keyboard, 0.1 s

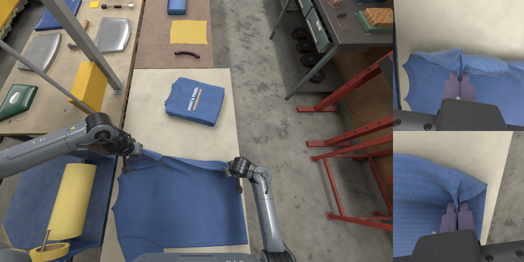R 181 844 89, 1 100 0, 97 -1 25, 6. L -278 716 159, 1 100 0, 100 -1 1, 5. Base. Head 0 69. Camera 901, 0 93 36, 100 0 0

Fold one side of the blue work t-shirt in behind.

R> d4 r4 w7 L> d1 s1 x3
